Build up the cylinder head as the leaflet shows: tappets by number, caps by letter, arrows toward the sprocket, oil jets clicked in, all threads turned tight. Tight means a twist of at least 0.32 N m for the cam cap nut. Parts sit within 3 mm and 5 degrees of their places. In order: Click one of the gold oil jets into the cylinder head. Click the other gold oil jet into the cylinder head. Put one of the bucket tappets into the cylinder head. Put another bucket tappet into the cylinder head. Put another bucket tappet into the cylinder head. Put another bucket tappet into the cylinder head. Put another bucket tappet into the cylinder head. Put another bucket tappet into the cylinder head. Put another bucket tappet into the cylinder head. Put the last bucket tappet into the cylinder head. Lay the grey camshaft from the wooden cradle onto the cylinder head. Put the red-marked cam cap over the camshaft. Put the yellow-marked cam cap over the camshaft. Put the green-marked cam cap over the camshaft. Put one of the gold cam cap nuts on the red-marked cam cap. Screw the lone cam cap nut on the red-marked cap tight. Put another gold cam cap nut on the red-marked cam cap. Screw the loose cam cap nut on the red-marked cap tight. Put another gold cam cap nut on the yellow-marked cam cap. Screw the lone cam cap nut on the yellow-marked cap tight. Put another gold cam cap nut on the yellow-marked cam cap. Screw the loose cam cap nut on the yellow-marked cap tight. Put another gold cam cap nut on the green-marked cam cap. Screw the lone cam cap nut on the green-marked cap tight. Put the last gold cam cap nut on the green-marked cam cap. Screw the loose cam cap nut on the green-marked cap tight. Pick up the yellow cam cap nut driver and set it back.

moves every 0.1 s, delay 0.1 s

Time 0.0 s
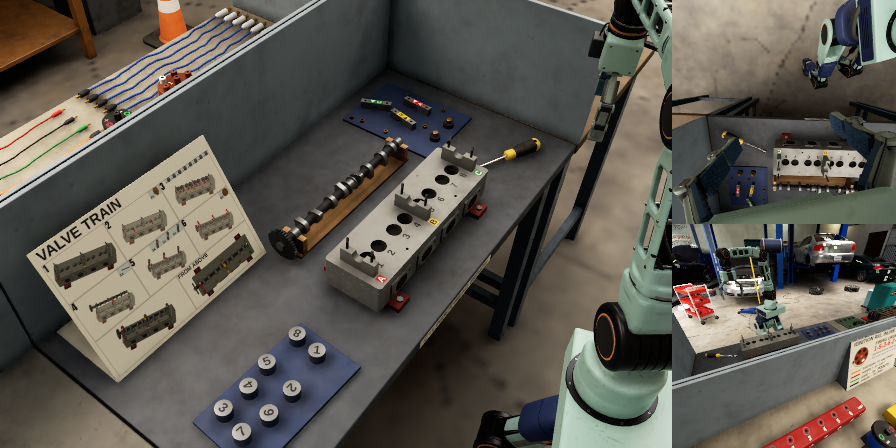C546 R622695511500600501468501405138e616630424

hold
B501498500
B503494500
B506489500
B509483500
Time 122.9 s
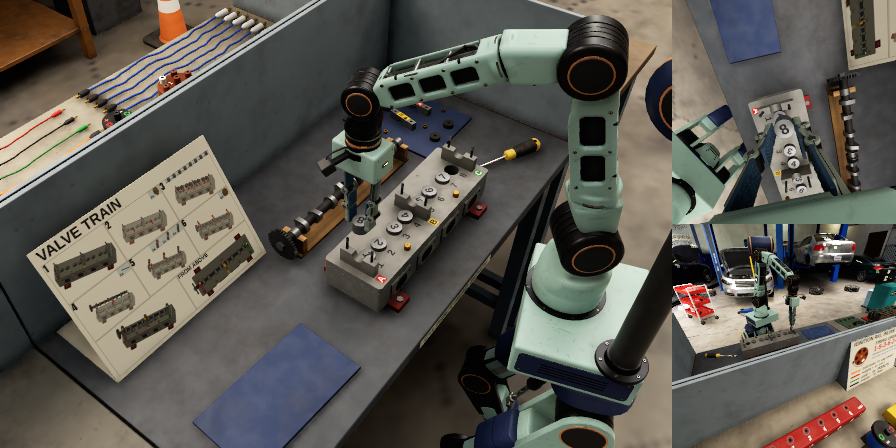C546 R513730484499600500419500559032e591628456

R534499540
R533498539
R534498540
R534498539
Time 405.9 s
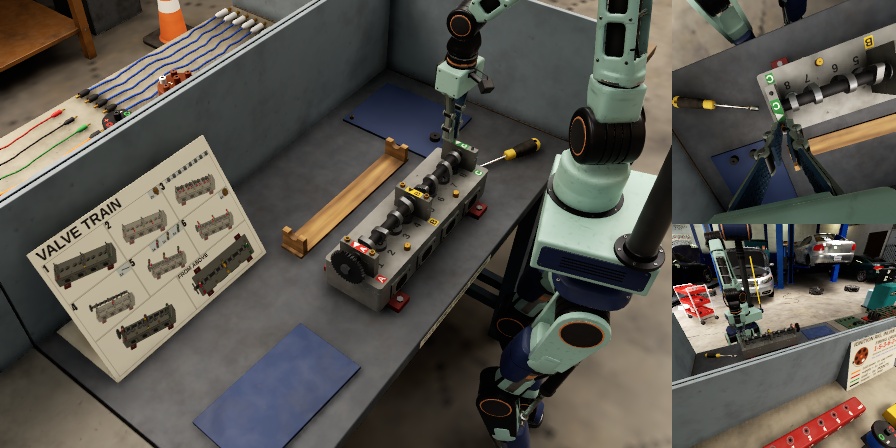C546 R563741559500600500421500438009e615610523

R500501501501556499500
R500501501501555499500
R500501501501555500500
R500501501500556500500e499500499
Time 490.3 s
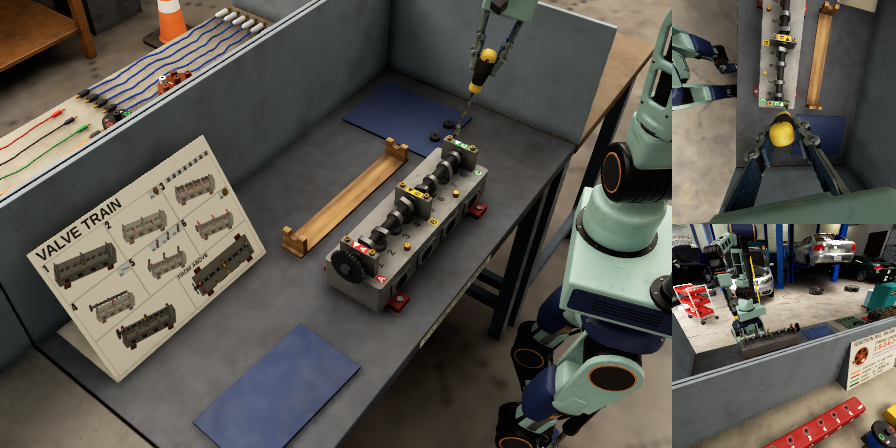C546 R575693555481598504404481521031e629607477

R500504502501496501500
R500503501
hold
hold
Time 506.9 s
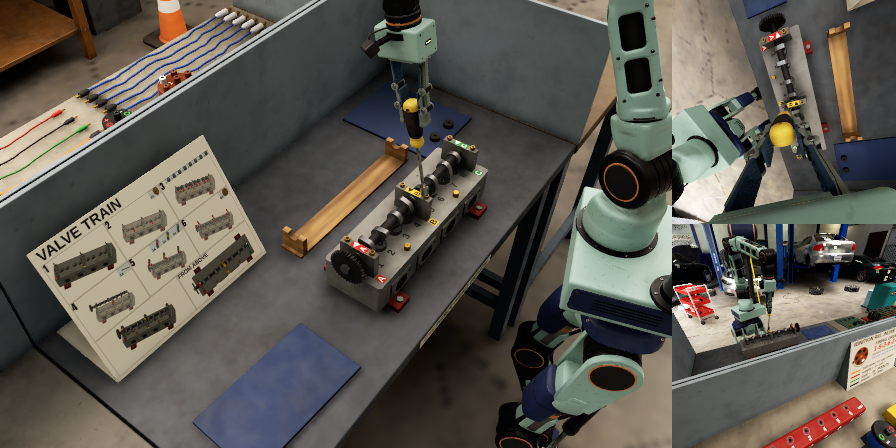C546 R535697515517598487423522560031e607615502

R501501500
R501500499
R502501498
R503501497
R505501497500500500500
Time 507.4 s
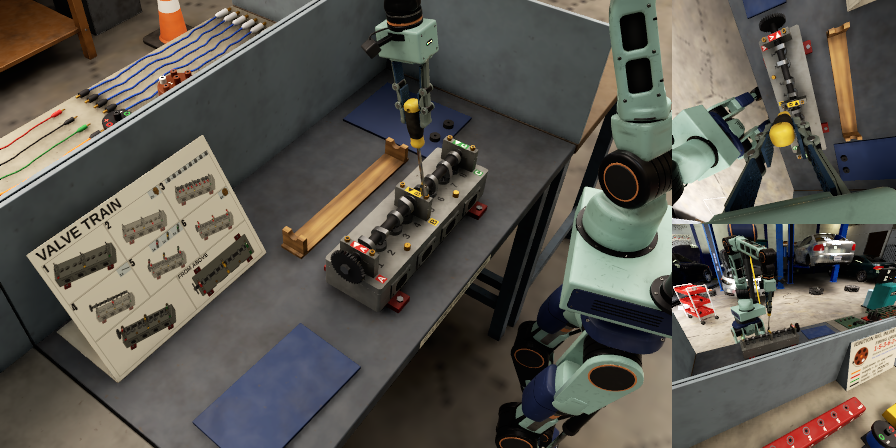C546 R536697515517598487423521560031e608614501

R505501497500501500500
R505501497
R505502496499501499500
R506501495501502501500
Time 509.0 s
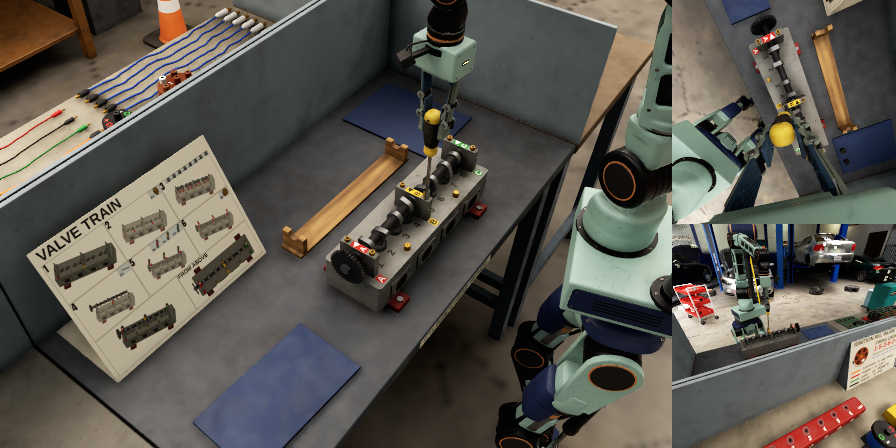C546 R544697508500600499430501571031e624607478

R499500500501515499500
R500500500501515500500
R500500500501515500500
R499500500501516500500
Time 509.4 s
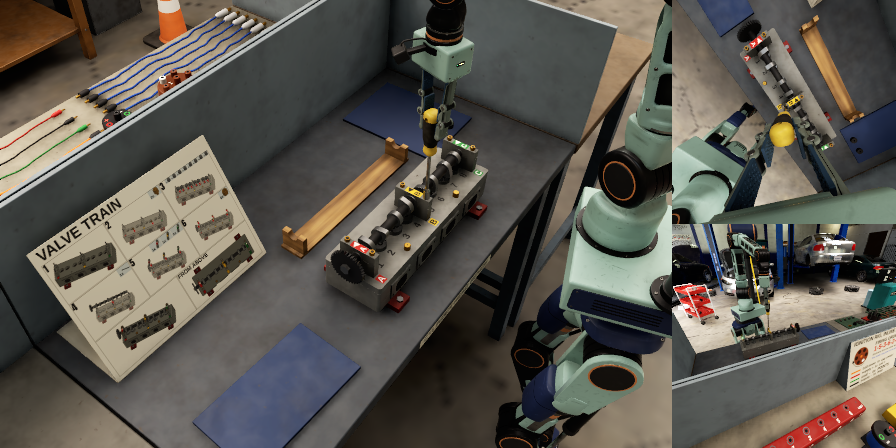C546 R544697508500600499445501584031e624607478

R499500500501516500500
R499500499501515499500
R499500499501510499500
R500500499501505500500
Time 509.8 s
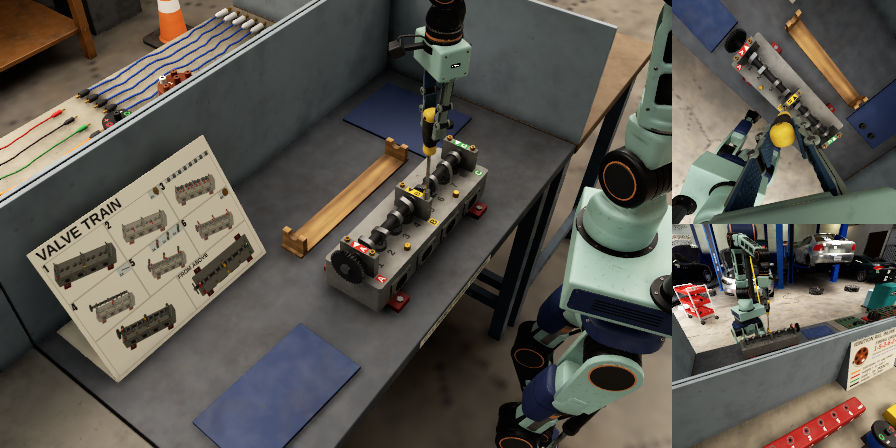C546 R544697509501600500460501592032e623607479

hold
hold
R499500499500503500500
hold
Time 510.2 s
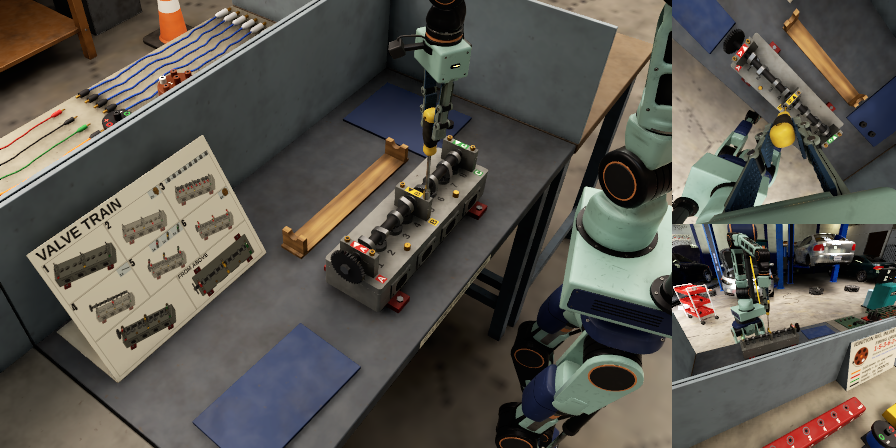C546 R544697509501600500461501592032e623607479

R499499499500502500500
R500499499500497500500
R500498499500492500500
R500498499500493500500
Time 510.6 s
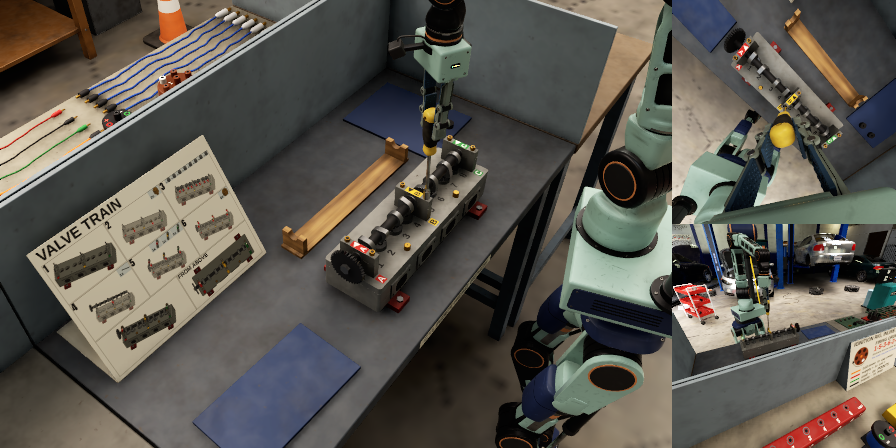C546 R544697508501600500456500590032e624607478

hold
hold
R500491500
R498483498499498501500
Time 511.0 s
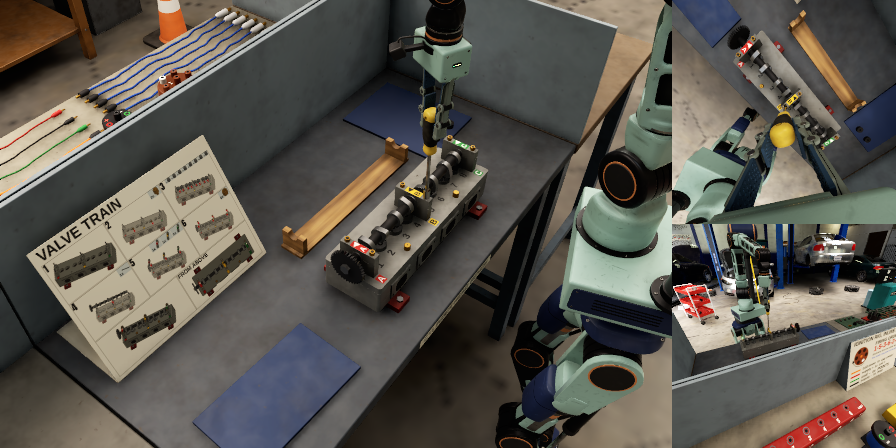C546 R544695508501600500454500589032e624607478

R490480491498494500500
R482483484498490499500
R475492479497486498500
R472500475497483498500
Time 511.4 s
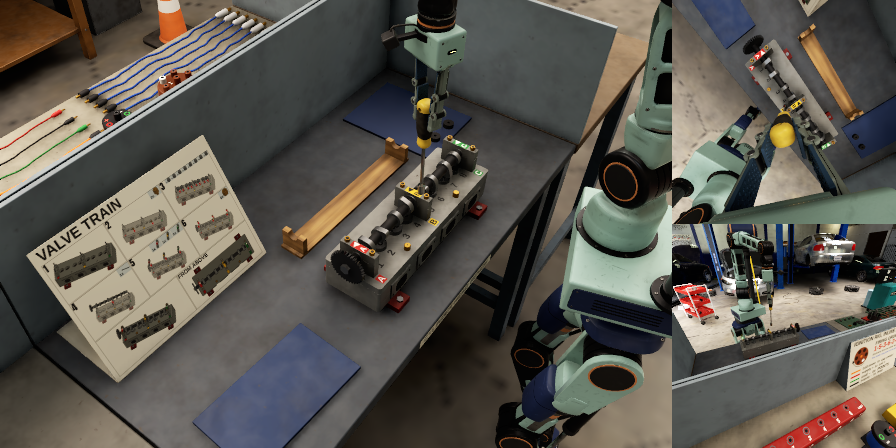C546 R537689502502600497442504581032e620608483

R471503475496483498500e475509529
R472503475496483498500e472511528
R472502475497483498500e469513524
R472502474497483497500
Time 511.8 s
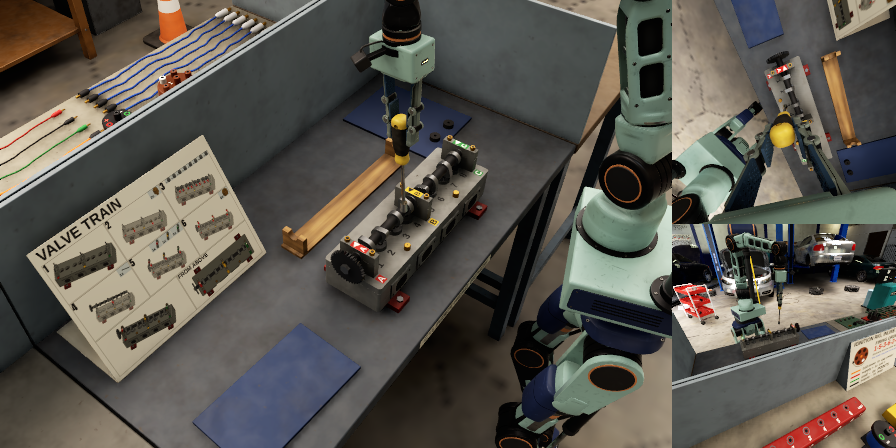C546 R525690490508599494423510563032e607613494

R472503474497484497500
R471504475497484497500
R472503475497483497500
R473503476498484497500
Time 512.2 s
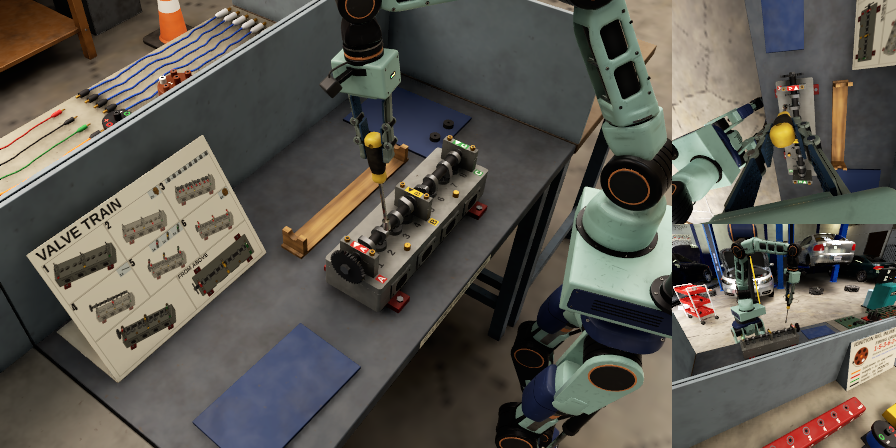C546 R513691479516598493410517540032e588622498

R477503480498487498500
R482503483498489499500
R490505490499493499500
R495506495
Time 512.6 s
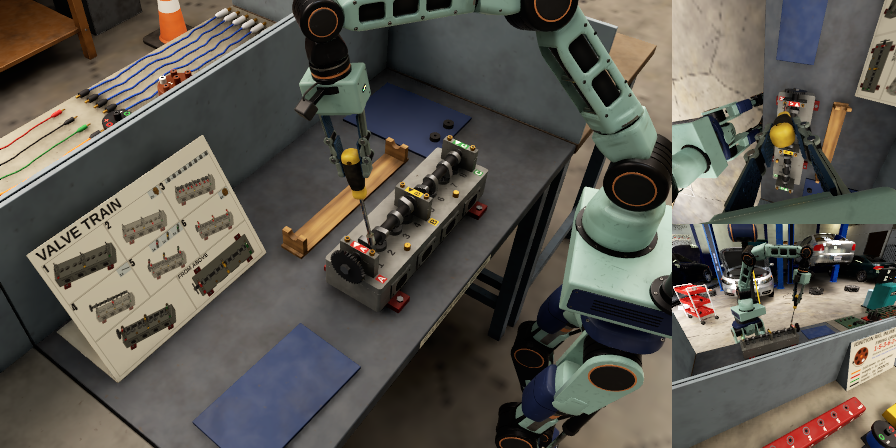C546 R505693471520598495405521525032e576630496

R498504499500499500500
R500501500
hold
hold
hold
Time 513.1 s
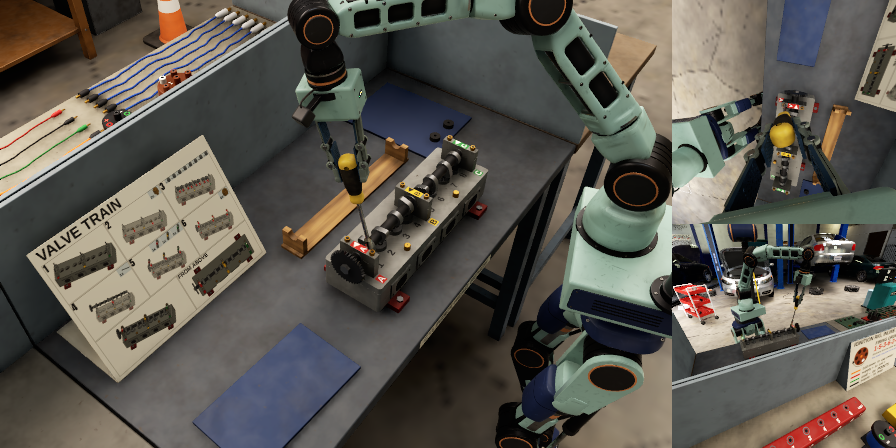C546 R504694471520598495405521524032e575630495

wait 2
R500503499
R501505499
R501506499e500501504
R500505499e500502504
R500503499
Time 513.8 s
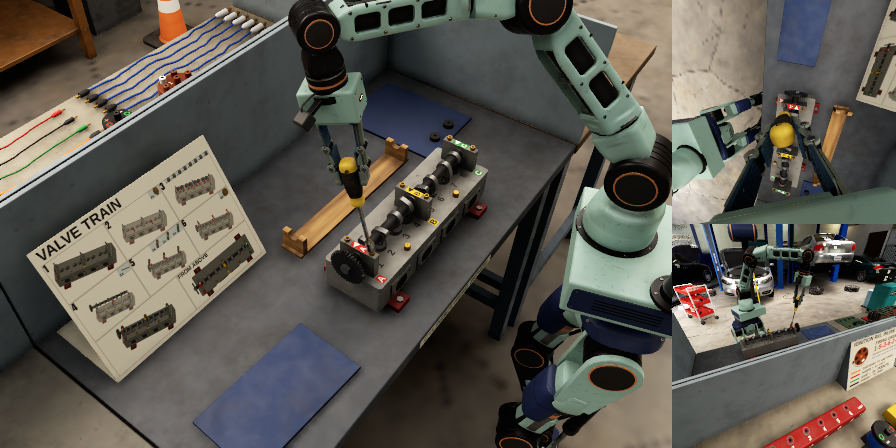C546 R505696470520598495405521524032e575631496

R500501500
hold
hold
R501501500
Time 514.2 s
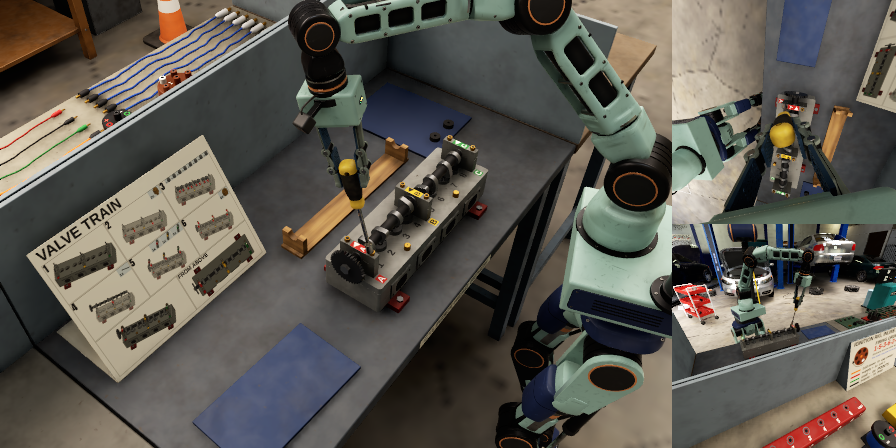C546 R505697470520598495405521524032e575631496

R502501500
R503501499
R504501499
R505501499500501499500
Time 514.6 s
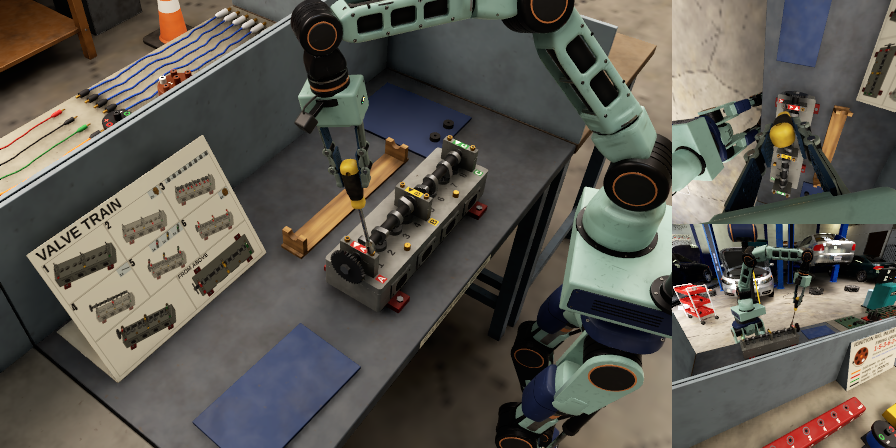C546 R505696470519598495405520524032e577630497

R506501498
R506501498500501499500
R507501498500501499500
R509501498500502501500
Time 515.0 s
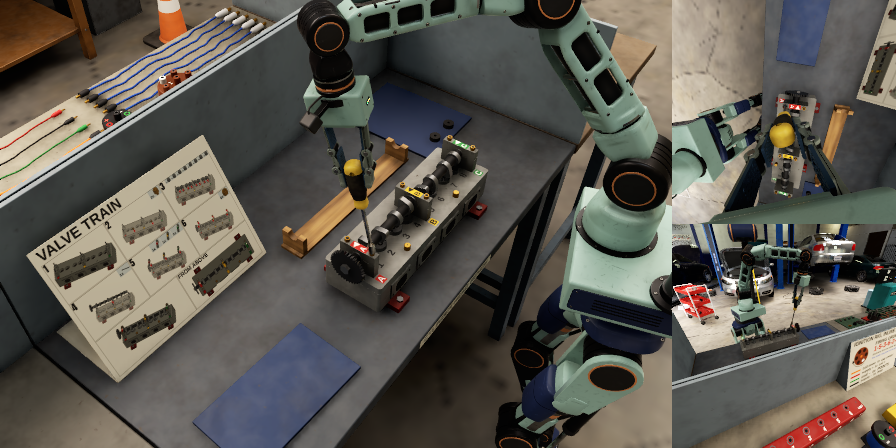C546 R507696470518598495405518526032e580627496

R511502498500504502500
R512502497501504503500
R512502496502504504500
R514503494503504507500
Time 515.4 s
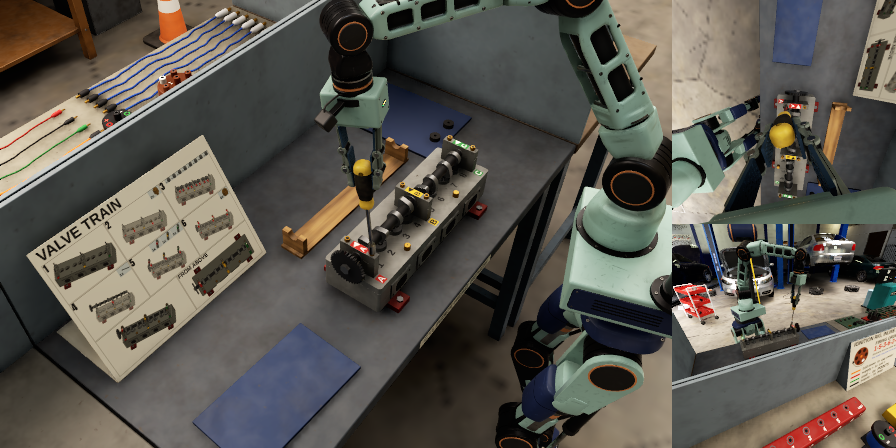C546 R512696469509600497406510532032e589621495

R515503494504503509500
R510501496
R503499499501500501500
hold
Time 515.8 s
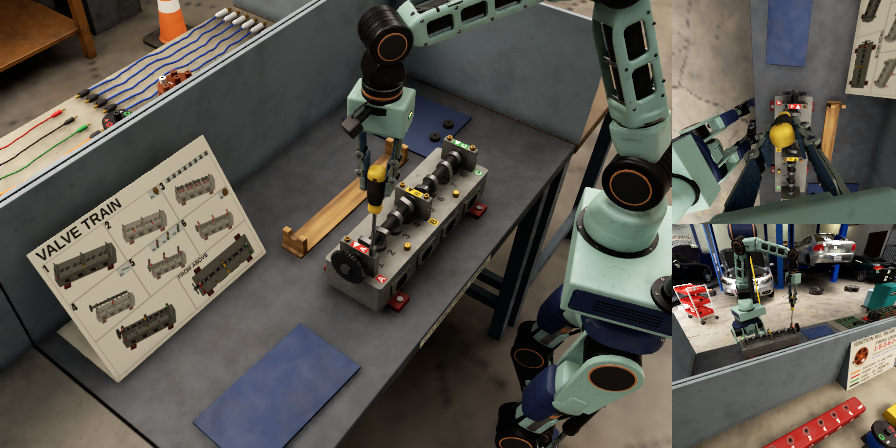C546 R516697467500600500406500534031e600615491

hold
hold
R500500500
R500500500500503500500
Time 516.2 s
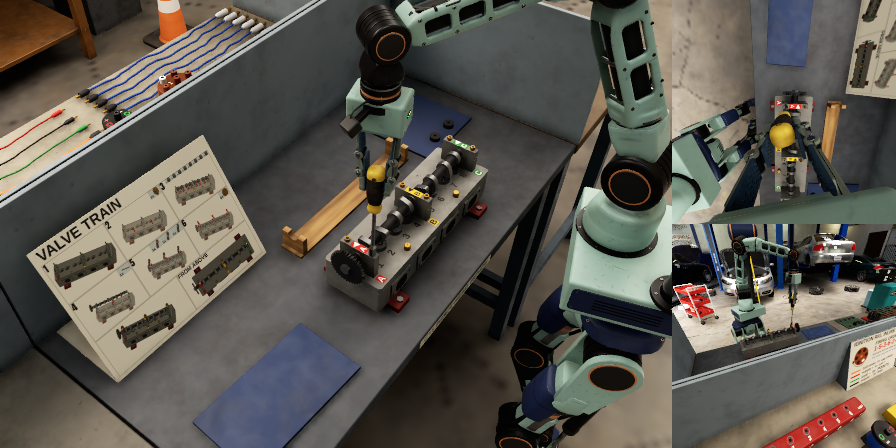C546 R516697467500600500406500534031e599615491

R500500500500509500500
R500499500501513500500
R499499500501514500500
R499499500501515500500
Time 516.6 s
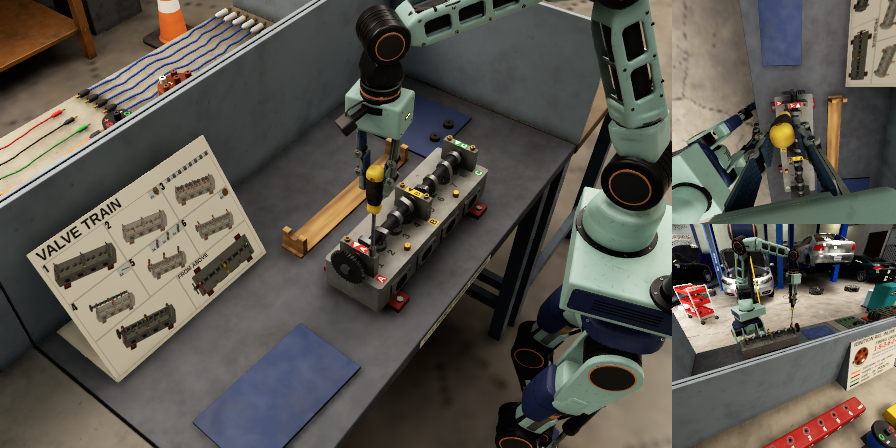C546 R516697467500600500413501549031e599615490

R500499500501515500500e500500500
R500499500501516500500
R500499500501516500500
R500499499501513500500
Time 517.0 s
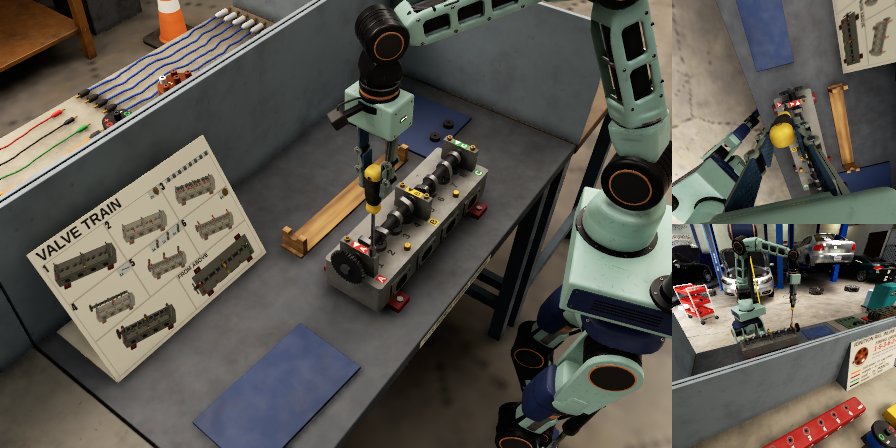C546 R515697468500600499425501566031e599615490

hold
hold
hold
R500498499501496500500
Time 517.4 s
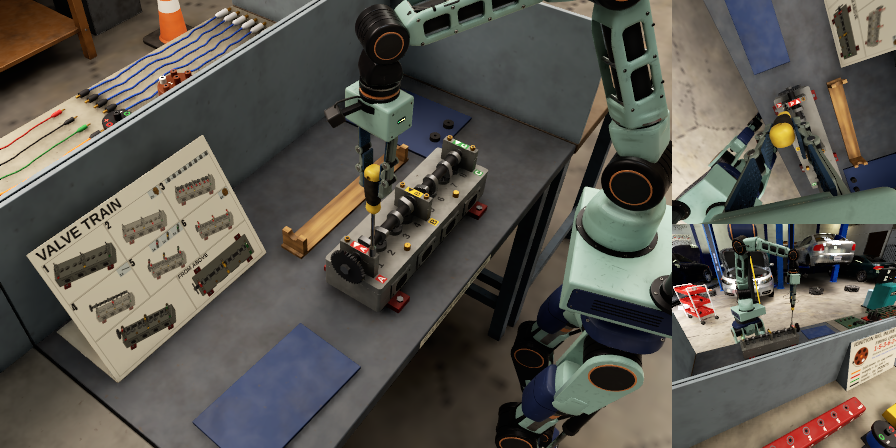C546 R515697468500600499428501569031e599615490

R500498499501492500500
R500498500501493500500
R500499501500497500500
hold
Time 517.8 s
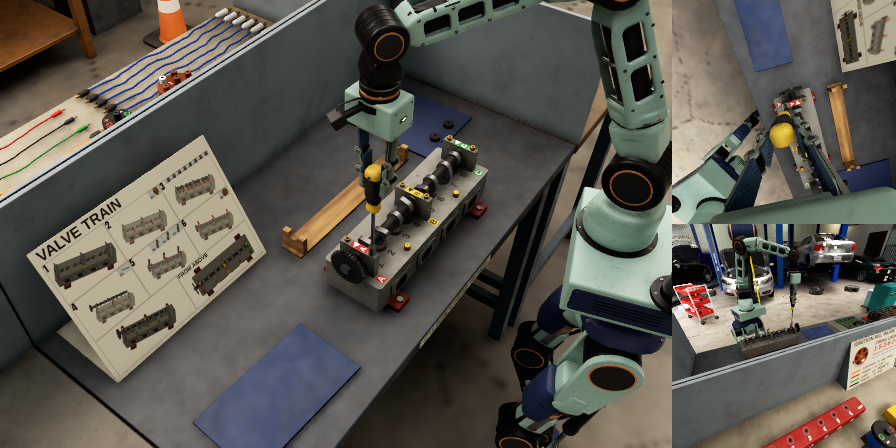C546 R515697467500600500423500563031e599615490

hold
R501500500
hold
R500496500501499501500
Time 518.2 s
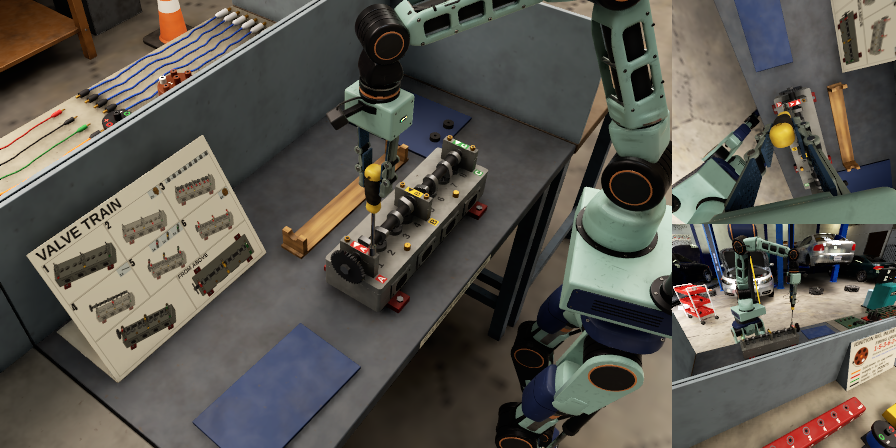C546 R516697467500600500423500563031e600614490

R500489501
R499487503502496502500
R499491505504490505500
R499497506505487507500
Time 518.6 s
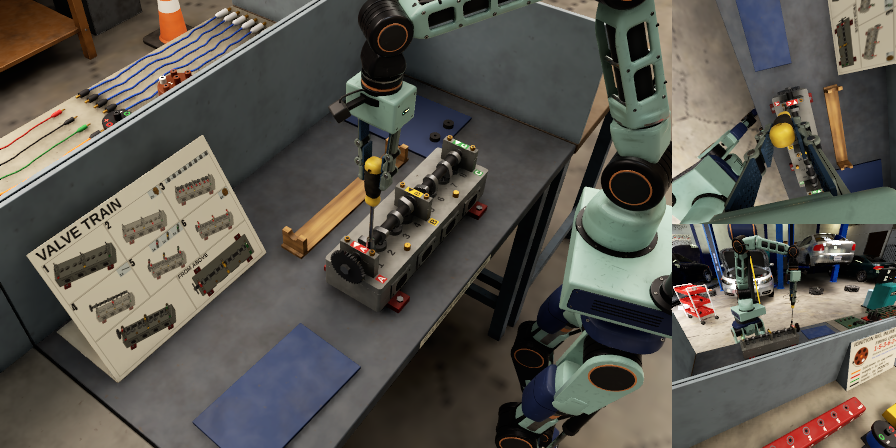C546 R515693468496600503418495557031e602613488

R500499508505486508500
R500500507504487507500
R499501506503489506500
R499503504502492505500
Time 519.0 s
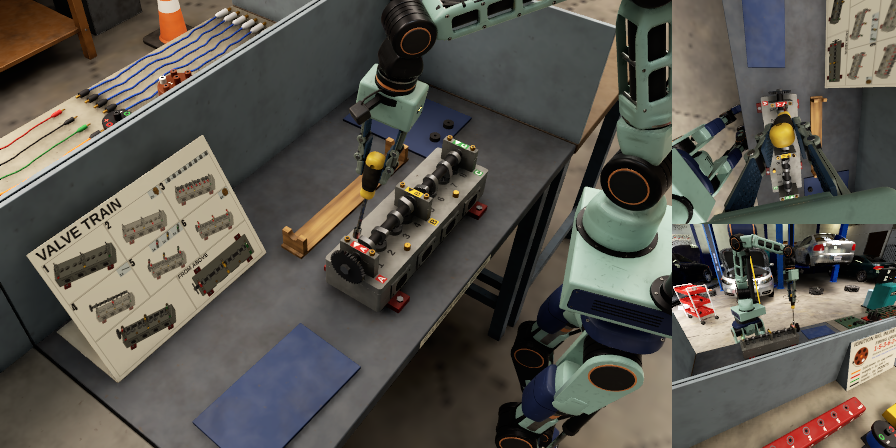C546 R515693471484598507410482539031e611610484

R500505502501495503500
R500504501501498501500
hold
hold
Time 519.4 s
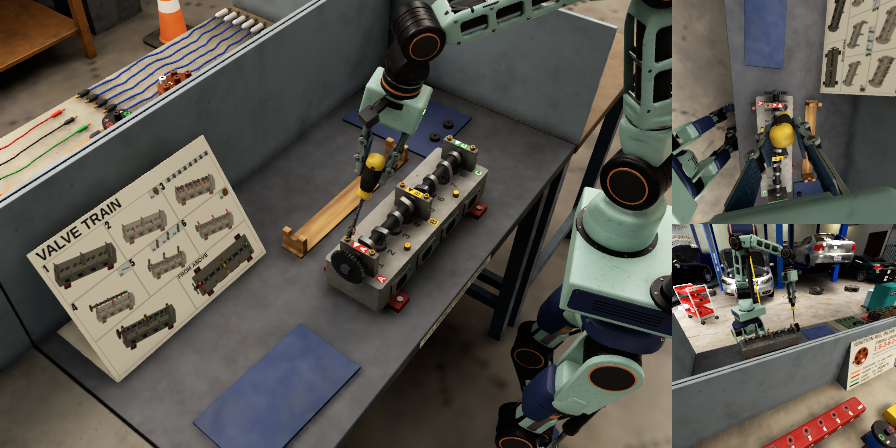C546 R514694472481598508409479535031e612610483

hold
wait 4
R500502501
R499505501
R499506500
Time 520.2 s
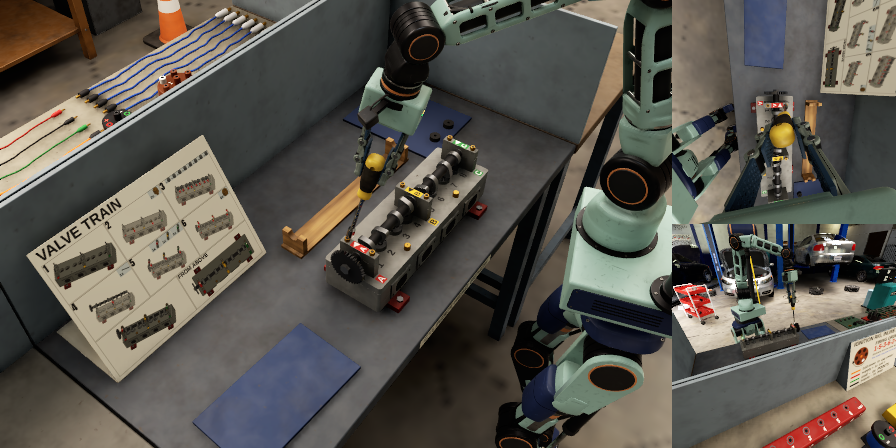C546 R514695472481598508409480535031e612610483

R499505500500500501500
R499503500
hold
hold
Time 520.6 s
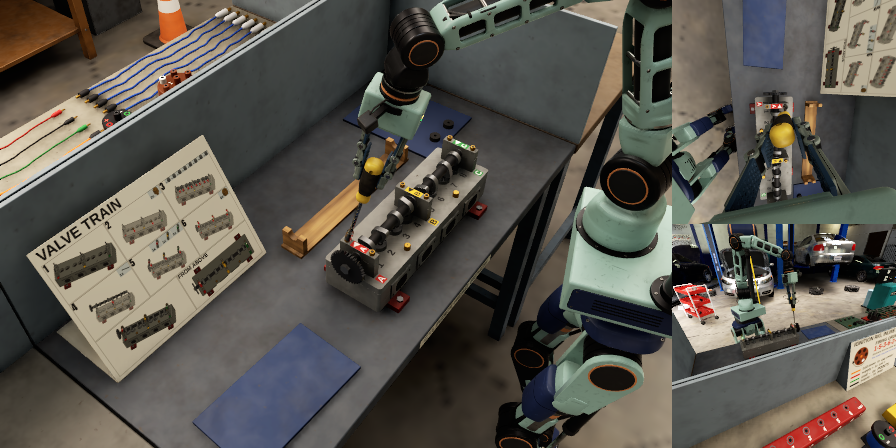C546 R514697472480598508409479535031e612610483

hold
R499501501
R497501501
R495501502
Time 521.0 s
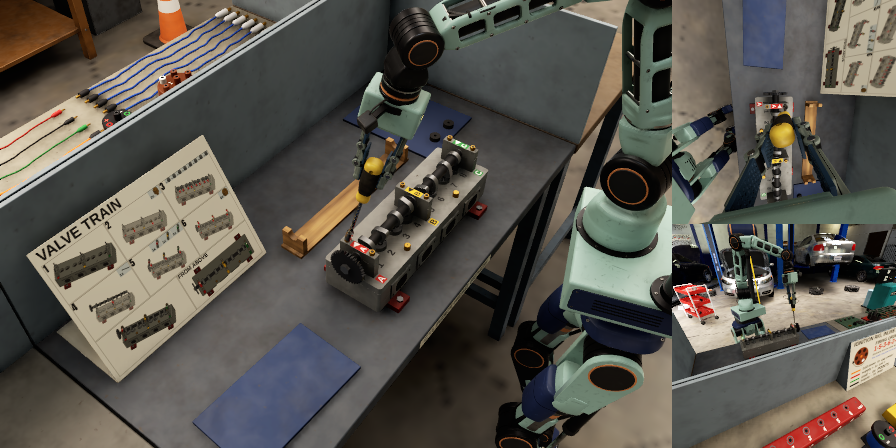C546 R514697472480598507409479535031e611610484

R495501502500501500500
R495501502
R494501502
R493501503501501501500
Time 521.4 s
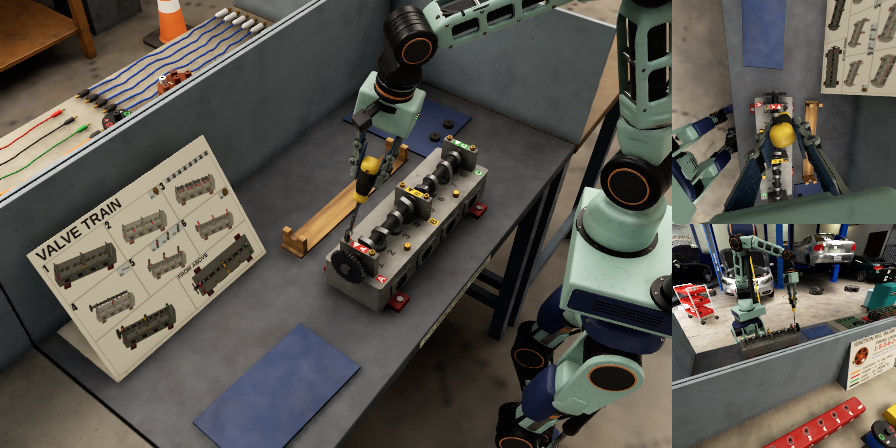C546 R512697473482598507409481536031e609611486

R491501504500503499500e489505510
R490501504499504497500
R488501505498504496500
R488501505498504495500
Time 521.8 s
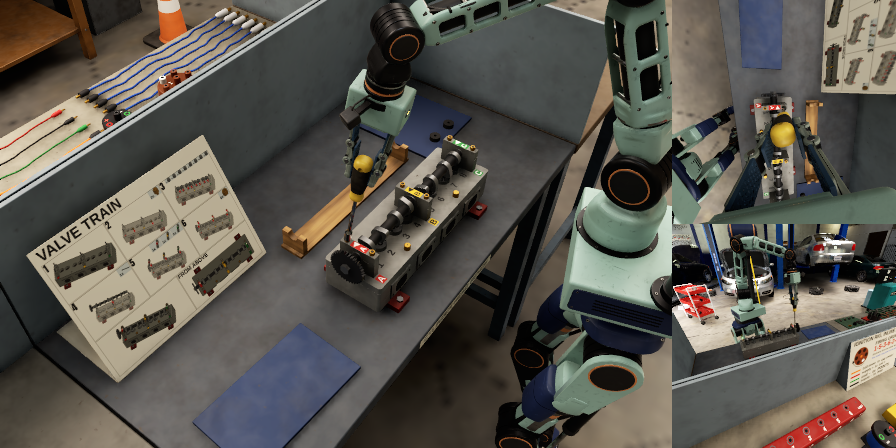C546 R509696474487599505410486540031e601614491

R487502506497503493500
R486501507495503491500
R491501505496502494500
R498501501499500498500
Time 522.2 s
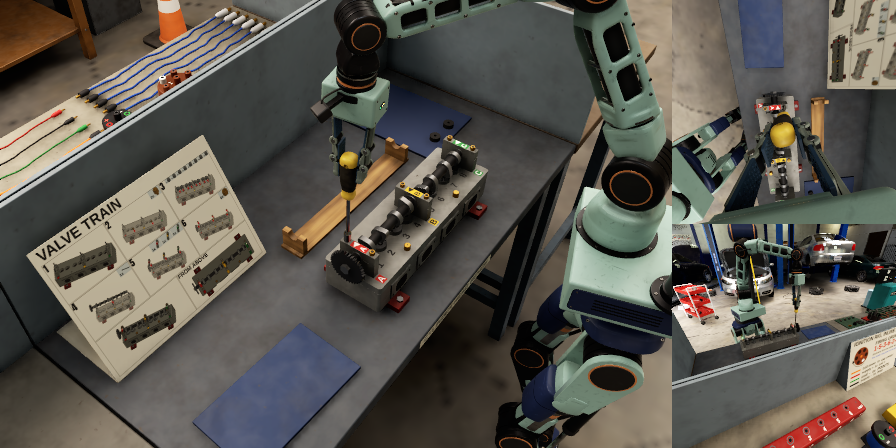C546 R503697477499600500411499545031e589621496

hold
R501499499500500500500
R500499500
R500500500499501499500
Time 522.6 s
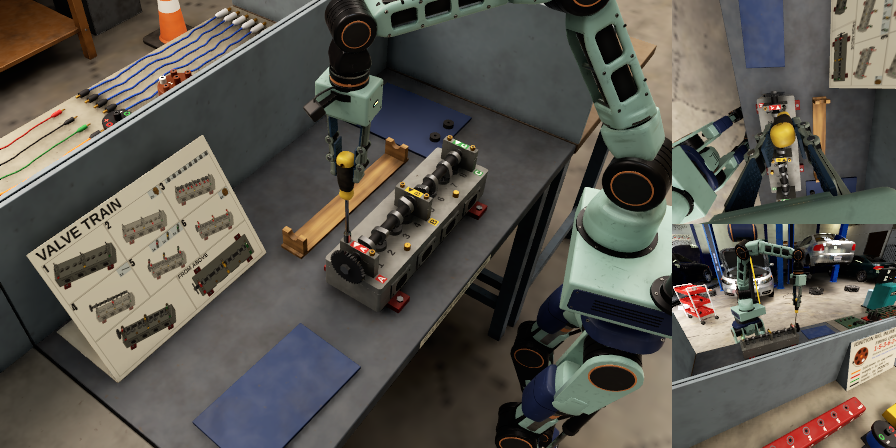C546 R503697476499600500411499545031e589621496

R501499499499506499500
R500499499500511499500
R500499499500514499500
R500499499499515499500
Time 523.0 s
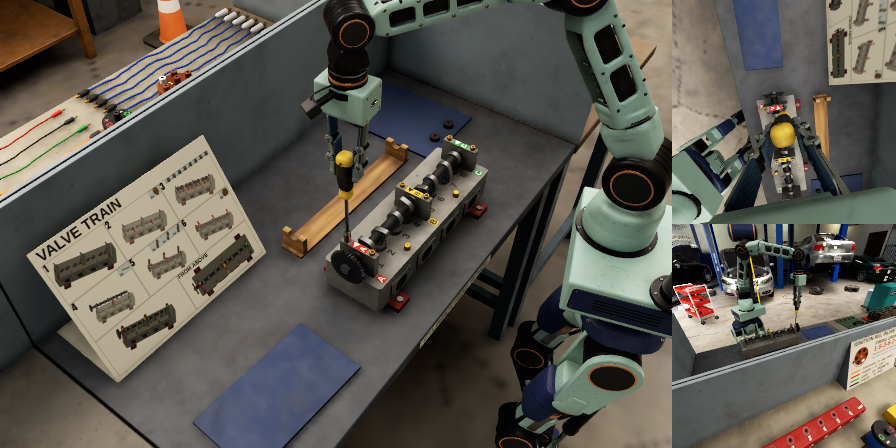C546 R503697477500600501416499554031e589621494

R500499499499515500500
R500500499499516500500
R499500498499516500500e499501500
R499500498499515499500
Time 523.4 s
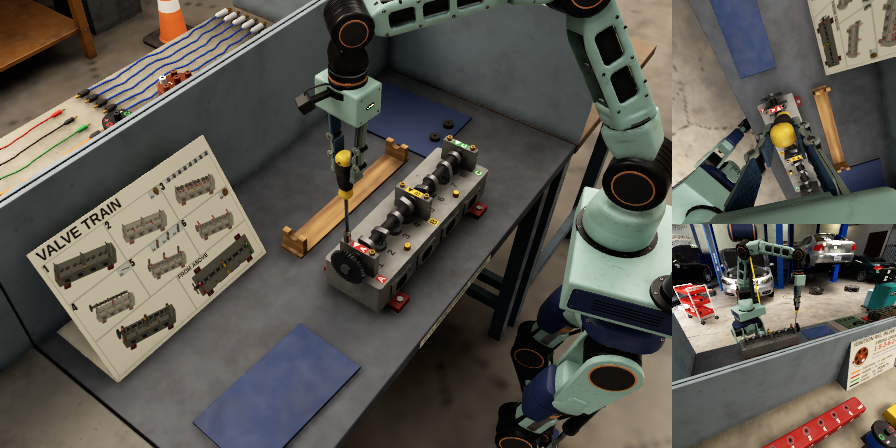C546 R503697477499600501431499572031e589620493

R499500499499511499500
hold
hold
R499499499499497500500
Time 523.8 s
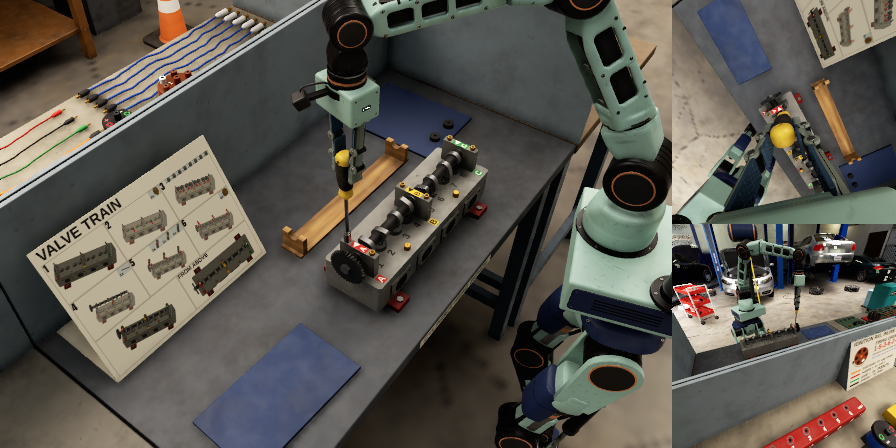C546 R503697477500600501436500577031e588621493

R499498499499492500500
R499498499499493500500
hold
hold
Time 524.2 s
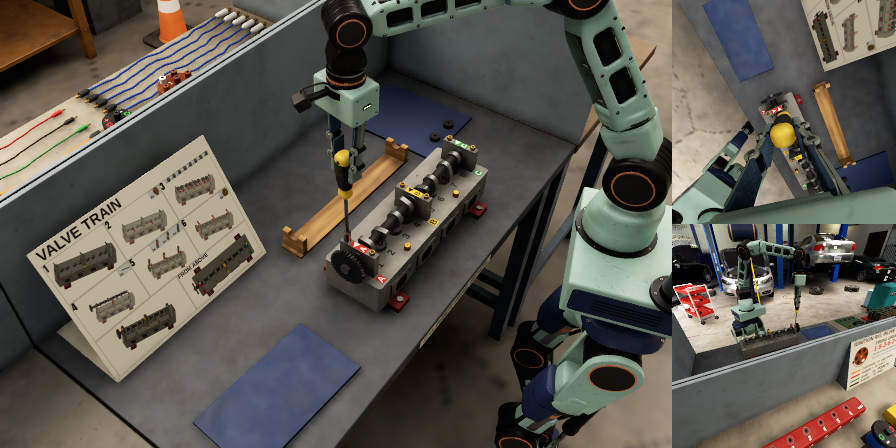C546 R503697476500600501430500572031e588621493

R501490500
R502479501
R508468508499501501500
R516466519499501501500
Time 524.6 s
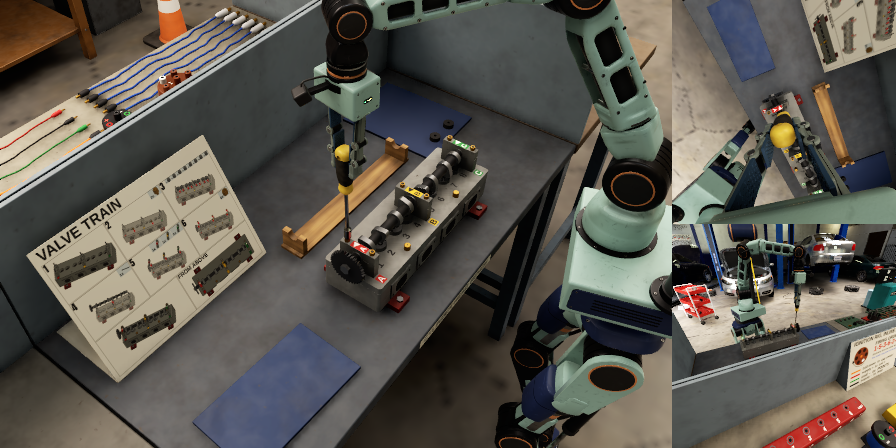C546 R503691477500600500430500572031e591619493

R526476529498502502500e532485502
R533489536498503502500e541483500
R537498538498503502500e540485494
R537500539498503501500
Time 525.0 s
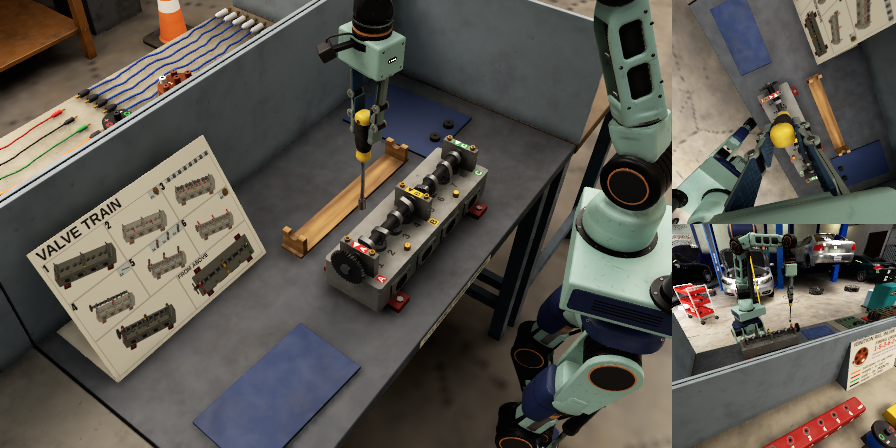C546 R515682491496600497433500574031e608612492

R537501540499503501500
R536501539499503502500
R536501539499504502500
R537501540498504501500
